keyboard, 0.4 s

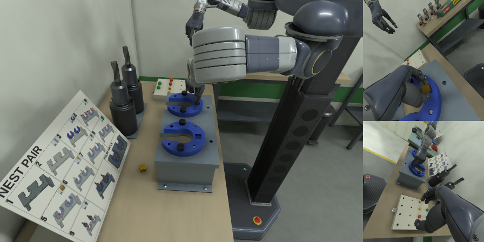R 89 365 1097, 0 100 0, -39 0 -92, 52, tips 14 13 124, 23 80 125, 6 80 125, -10 40 66, -22 40 59. L 83 489 734, -1 100 2, -5 2 -100, 18, tips 16 -30 124, 26 -62 125, 9 -62 125, -10 -43 56, -22 -41 51. Base. Camera 656, 2 64 77, 100 -3 0

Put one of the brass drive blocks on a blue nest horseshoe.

L> d1 f1 z3 thumb -5 39 18 index 5 -21 7 middle 4 -21 9
